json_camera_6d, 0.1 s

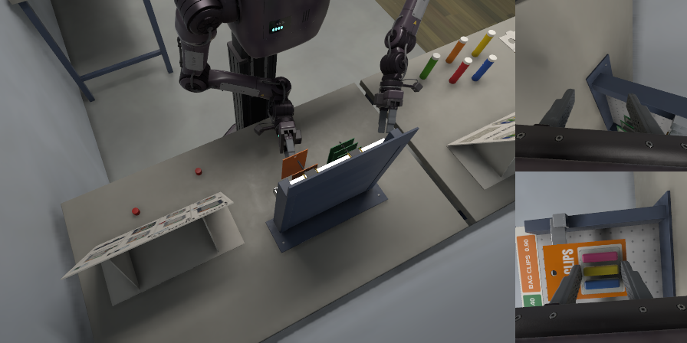R 103 -24 1005, 11 87 -48, 3 48 87, 52. L 419 -138 1083, -8 99 13, -4 13 -99, 70. Base. Camera 1828, 0 -44 -90
{"right": {"position": [0.103, -0.024, 1.005], "rotation": [-0.994, 0.108, -0.029, 0.027, 0.485, 0.874], "gripper": 0.052}, "left": {"position": [0.419, -0.138, 1.083], "rotation": [0.996, 0.082, -0.026, -0.036, 0.130, -0.991], "gripper": 0.070}, "base": [0.000, 0.000, 0.000]}

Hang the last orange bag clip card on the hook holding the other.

{"right": {"position": [0.109, -0.016, 0.996], "rotation": [-0.994, 0.109, -0.031, 0.026, 0.484, 0.875], "gripper": 0.050}, "left": {"position": [0.419, -0.138, 1.082], "rotation": [0.996, 0.081, -0.027, -0.037, 0.130, -0.991], "gripper": 0.070}, "base": [0.000, 0.000, 0.000]}
